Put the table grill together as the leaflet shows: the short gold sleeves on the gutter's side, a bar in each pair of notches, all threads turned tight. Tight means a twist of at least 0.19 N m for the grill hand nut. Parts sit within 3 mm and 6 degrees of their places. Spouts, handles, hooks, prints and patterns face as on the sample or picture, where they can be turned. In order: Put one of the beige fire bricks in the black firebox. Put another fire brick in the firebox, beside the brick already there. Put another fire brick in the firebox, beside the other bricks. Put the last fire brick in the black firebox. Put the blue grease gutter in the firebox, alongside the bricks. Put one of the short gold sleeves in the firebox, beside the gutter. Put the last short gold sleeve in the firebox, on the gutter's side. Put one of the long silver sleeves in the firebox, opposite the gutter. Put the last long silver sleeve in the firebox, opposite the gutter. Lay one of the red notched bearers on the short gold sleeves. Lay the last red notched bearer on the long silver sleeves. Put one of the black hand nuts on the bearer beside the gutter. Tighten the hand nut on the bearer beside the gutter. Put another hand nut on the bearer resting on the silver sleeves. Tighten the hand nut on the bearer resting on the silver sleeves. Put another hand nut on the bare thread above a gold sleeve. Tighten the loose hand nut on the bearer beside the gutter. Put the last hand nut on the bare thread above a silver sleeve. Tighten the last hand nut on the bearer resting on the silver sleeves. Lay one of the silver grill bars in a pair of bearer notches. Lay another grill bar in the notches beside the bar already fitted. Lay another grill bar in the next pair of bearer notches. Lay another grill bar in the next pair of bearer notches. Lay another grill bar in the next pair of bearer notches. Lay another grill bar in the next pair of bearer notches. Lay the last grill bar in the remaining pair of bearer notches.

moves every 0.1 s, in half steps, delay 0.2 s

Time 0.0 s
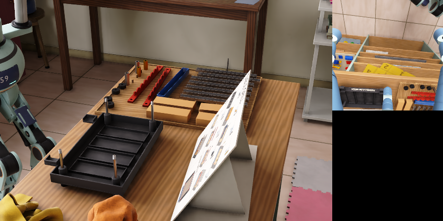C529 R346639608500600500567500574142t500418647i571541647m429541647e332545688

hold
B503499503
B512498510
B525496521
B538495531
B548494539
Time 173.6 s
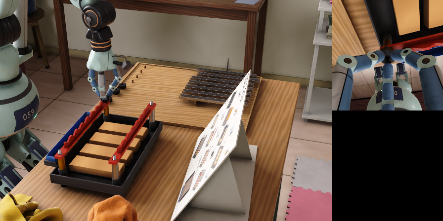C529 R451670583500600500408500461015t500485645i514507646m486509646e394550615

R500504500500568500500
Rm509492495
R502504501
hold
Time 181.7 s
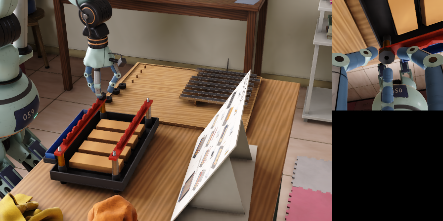C529 R448669586500600500410500457036t500474647i521513647m477514647e391549617

hold
hold
R500488510500496500500t500498500i502501500m499500500
R500480523500494500500
R499484548500486500500t500499500
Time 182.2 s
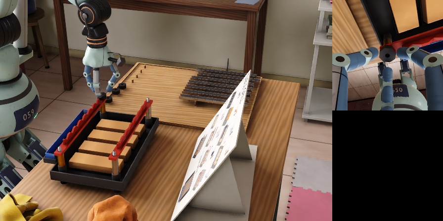C529 R447669587500600500410500456034t500475647i521512647m478513646e391548618

R499494574500480500500
R499514587500476500500
R499532590502476501500
R498544588502476501500
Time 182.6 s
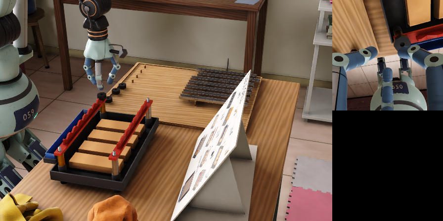C529 R447666595500600500414500450037t500473647i523513647m477513647e387546621

R499548587500476500500
R500550580501478498500
R499550568503482500500
R498544544503488500500
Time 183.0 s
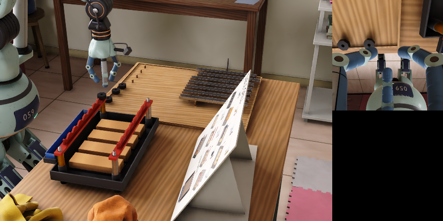C529 R447673614500600499424499435037t500473647i523513647m477513647e390547624

R498534522
R499518507500498500500
hold
hold
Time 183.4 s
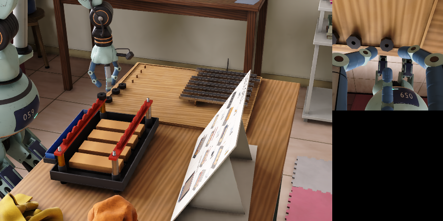C529 R447684627500600500432500426037t500473647i523513647m477513647e397550626

hold
R500518500
R500536500
R503542500
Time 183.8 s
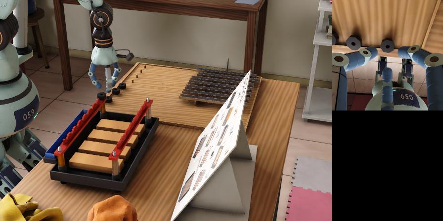C529 R447684627500600500433500426037t500473647i523513647m477513647e398550626

R501538498
R500532500501500498500
R500524500
R500514500
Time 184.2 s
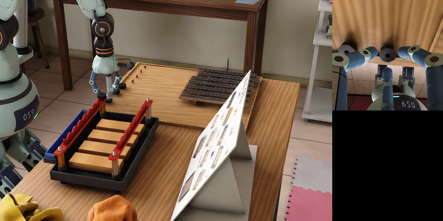C529 R447693627500600500433500426037t500473647i523513647m477513647e405554625

hold
hold
hold
Rt500505500i495497500m504498500
hold
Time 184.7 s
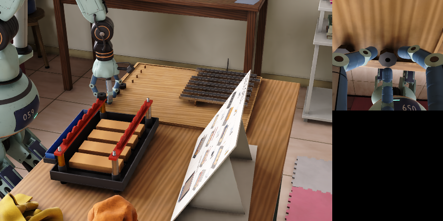C529 R447696627500600500433500426037t500473647i523513647m477513647e408556625

Rt500505500i495497500m504498500
Rt500505500i495497500m504498500
Rt500505500i495497500m504498500
Rt500502499i498498499m502499499
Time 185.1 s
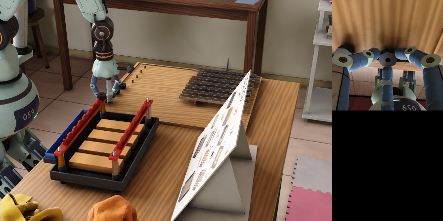C529 R447696627500600500433500426027t500479647i518511647m481511647e408556625

Rt500505497i493495496m507496497
Rt500509495i488492493m512493494
Rt500512495i485491492m514492493
hold
R500492500
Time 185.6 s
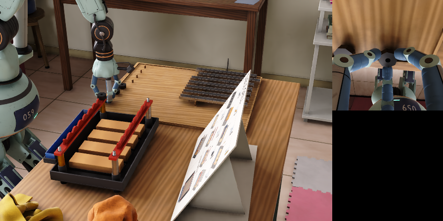C529 R447696627500600500433500426024t500480646i517510647m482510646e408556625

R500476500
R508456491500498500500m513493493
R517438475500492500500
R532434457500484500500
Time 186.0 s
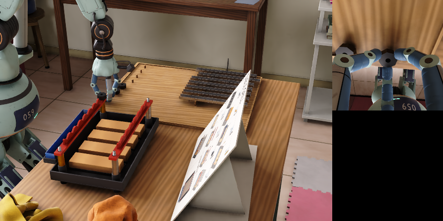C529 R447694627500600500433500426024t500481646i517510647m482510646e406555625

R549442437500478500500
R559450424499474502500
R561452418499472502500
R561452418500470500500
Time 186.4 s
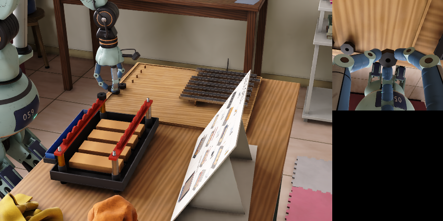C529 R452682620501600500439501421023t500481646i517510647m483510646e399551623

R561452418500470500500
R561452418498470499500
R560454420498472499500t500510495m513494494
R560454420500472500500
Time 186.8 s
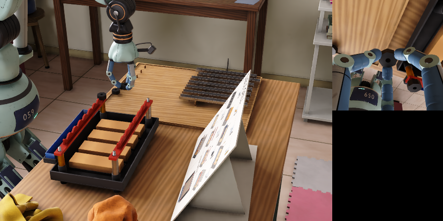C529 R465671603500600501457501410023t500481646i517510647m483510646e402553618

R559458424500472500500
R548474438498476499500
R532500457498484499500
R515514479
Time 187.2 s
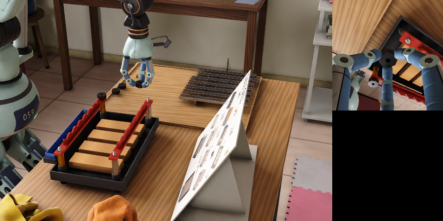C529 R480660583500600501480501402023t500481646i517510647m483510646e408558612

R506510492498498499500
hold
hold
R499512502
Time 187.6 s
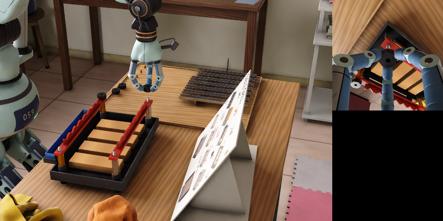C529 R485660577500600501488501401023t500481646i517510647m483510646e412562609

R499526502498500499500
R500526500
R500520500498500499500
R500516500
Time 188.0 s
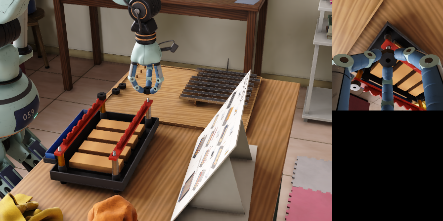C529 R485663577501600500488500401023t500481646i517510647m483510646e413563609

R499514502
R500512500
R500512500
hold
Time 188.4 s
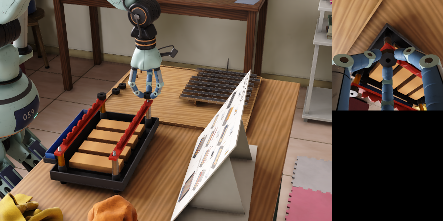C529 R484667577501600499488499401023t500481646i517510647m483510646e414563609

hold
Rt500507497i489493494m510496495
R500498500t500502499i496497498m503498499
R500488500500500503500t500499500i501500500m499500500
R500480500502492504500t500497500i502501500m497501500
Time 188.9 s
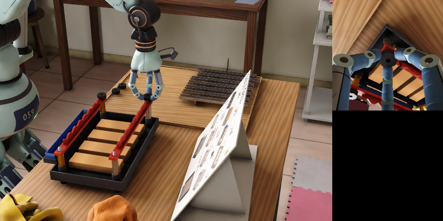C529 R485668577501600499488499401024t500480646i518510647m483510646e414564609

R501482498502458501500t500497500i502501500m497502500
R501494498500420500500i503502500
R500500500500402500500t500498500
R500500500500400500500
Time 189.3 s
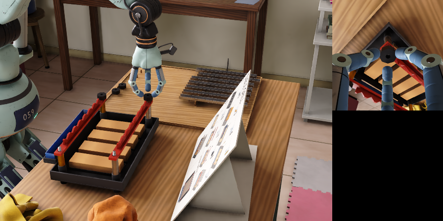C529 R485665577500600500509500400030t500477646i520511647m480511646e414564609

R500500500500398500500
R500500500500396500500
R500502500500398500500
R500500500500398500500
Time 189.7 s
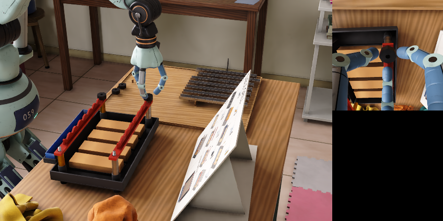C529 R485665577500600500575500434033t500476646i522513647m479512646e414563609

R500500500499396502500
R500500500499400502500
R500500500502398501500
R500500500502398501500
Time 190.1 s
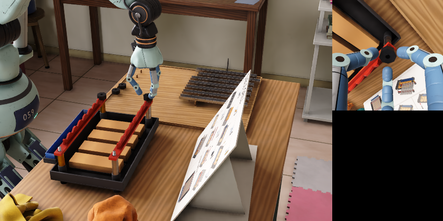C529 R485665577500600499600500505033t500476646i522513647m479512646e414563609

R500500500500396500500
R500500500500398500500
R500500500500400500500
R500500500500400500500
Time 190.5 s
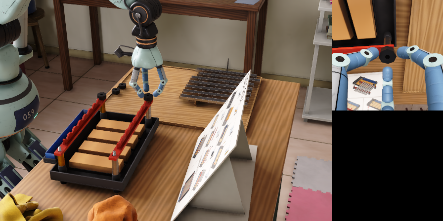C529 R485665577500600500569500573033t500476646i522513647m479512646e414564609

R500500500500398500500
R500500500500398500500
R500500500500398500500
R500500500500398500500
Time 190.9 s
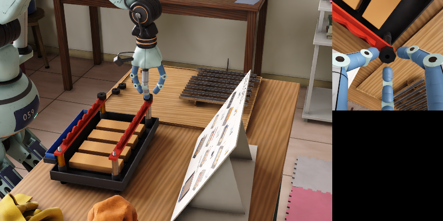C529 R485665577500600500500500600033t500476646i522513647m479512646e414564608

R500500500500398500500
R500500500500406500500
R500500500500440500500
hold
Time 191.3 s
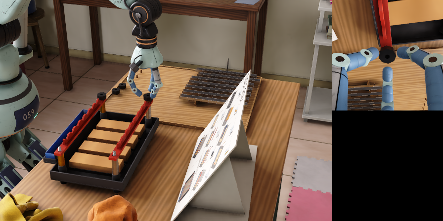C529 R485665577500600500431500573033t500476646i522513647m479512646e414564608

hold
hold
R500504500t500504500i495497499m504498500
R500508500
R500508500t500504501i495497500
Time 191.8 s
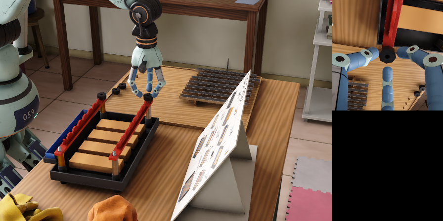C529 R485665577500600500419500559033t500476646i522513647m479512646e414564608

R500504500500508500500t500504500i496498500m504498500
R500500500500546500500t500502500i501500500m504498500
R500500500500588500500t500505498i493496497m507496497
R500502500500606500500
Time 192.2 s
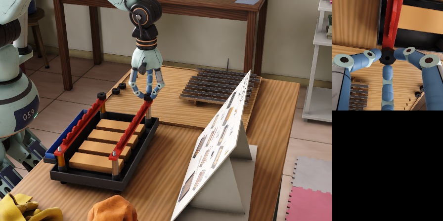C529 R485667577500600500421500561024t500480647i517510647m483510647e414564608

R500502500500612500500t500506498i492496497m506494497
R500504500500612500500m505496498
R500504500500612500500t500503499i494497498m506495497
R498504499500612500500t500504498i493497497m507494496
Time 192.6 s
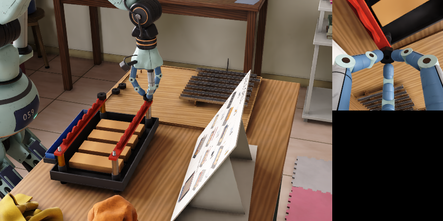C529 R485666577500600500482500598016t500484645i514507645m486510645e414564608

R498504499500612500500t500505498i492496496m508494496
R498504499500610500500t500506497i491495495m509493495
R498504499500612500500t500507497i490495495m510492494
R498504499502612501500i489494494m511492494
